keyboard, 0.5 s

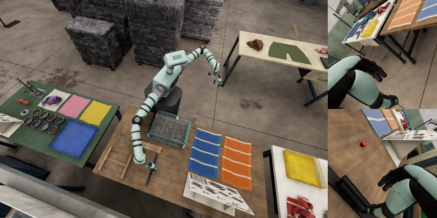R -76 1230 173, -6 98 -18, 95 0 -30, 40, tips 12 13 105, 18 65 105, 3 66 105. L 601 1074 1000, 0 100 0, -69 0 73, 40, tips 13 -13 105, 18 -66 105, 4 -65 105. Base. Camera 2125, 2 85 53, 100 -2 0

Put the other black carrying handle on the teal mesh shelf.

R> f11
